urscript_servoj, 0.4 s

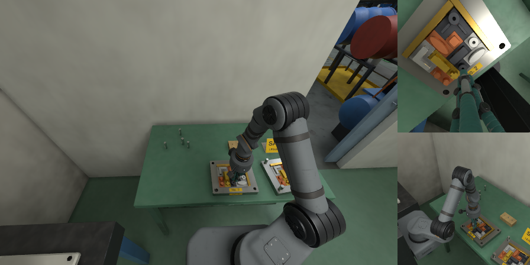R joints 60 -78 41 126 -5 16 14, 427 -45 918, 0 0 -100, 0 -100 0, 4. Torso joints 860. Base. Camera 21 166 1695, 70 -3 -72, -4 -100 0
servoj([1.0450, -1.3532, 0.7119, 2.1924, -0.0808, 0.2770, 0.2510])
rq_move(247)
set_torso([0.860])
set_base([0.000, 0.000, 0.0000])

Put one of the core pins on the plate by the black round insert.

servoj([1.0464, -1.3528, 0.7307, 2.1871, -0.0696, 0.2618, 0.2446])
rq_move(254)
set_base([0.000, 0.000, 0.0001])
